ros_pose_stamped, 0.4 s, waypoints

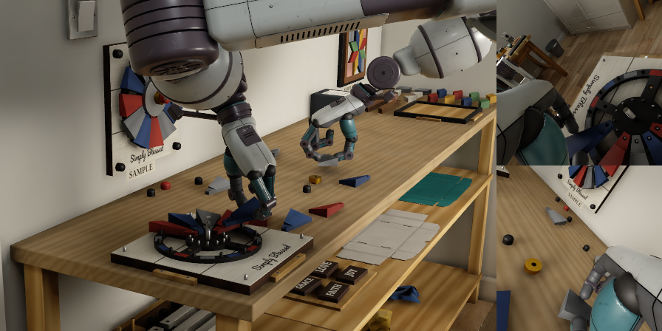R 724 -278 26, 4 5 -100, 72 69 7, 16, tips 24 33 134, 25 82 136, 9 55 79. L 519 218 60, 4 -17 -99, 97 -23 8, 18, tips 24 -31 134, 25 -83 136, 9 -56 78. Base. Camera -402 1255 531, 65 -72 -27, -74 -67 2
right_pose: {position: {x: 0.7236, y: -0.2776, z: 0.0262}, orientation: {x: 0.390, y: 0.920, z: 0.032, w: 0.010}}
right_gripper: {position: 0.0159}
right_thumb: {thumb_x: 0.0239, thumb_y: 0.0325, thumb_z: 0.1336}
right_index: {index_x: 0.0255, index_y: 0.0822, index_z: 0.1361}
right_middle: {middle_x: 0.0090, middle_y: 0.0554, middle_z: 0.0788}
left_pose: {position: {x: 0.5193, y: 0.2178, z: 0.0604}, orientation: {x: 0.785, y: 0.614, z: -0.036, w: 0.079}}
left_gripper: {position: 0.0182}
left_thumb: {thumb_x: 0.0244, thumb_y: -0.0309, thumb_z: 0.1341}
left_index: {index_x: 0.0254, index_y: -0.0830, index_z: 0.1361}
left_middle: {middle_x: 0.0089, middle_y: -0.0560, middle_z: 0.0782}
base: {forward: 0.0000, left: 0.0000, turn_left: 0.000}

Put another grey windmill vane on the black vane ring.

right_pose: {position: {x: 0.7242, y: -0.2780, z: 0.0261}, orientation: {x: 0.390, y: 0.920, z: 0.032, w: 0.010}}
right_gripper: {position: 0.0004}
right_thumb: {thumb_x: 0.0260, thumb_y: 0.0496, thumb_z: 0.1270}
right_index: {index_x: 0.0289, index_y: 0.0635, index_z: 0.1264}
right_middle: {middle_x: 0.0090, middle_y: 0.0555, middle_z: 0.0787}
left_pose: {position: {x: 0.5216, y: 0.2197, z: 0.0556}, orientation: {x: 0.786, y: 0.612, z: -0.032, w: 0.076}}
left_gripper: {position: 0.0032}
left_thumb: {thumb_x: 0.0244, thumb_y: -0.0389, thumb_z: 0.1311}
left_index: {index_x: 0.0274, index_y: -0.0740, index_z: 0.1321}
left_middle: {middle_x: 0.0089, middle_y: -0.0560, middle_z: 0.0772}
base: {forward: 0.0001, left: 0.0001, turn_left: 0.000}
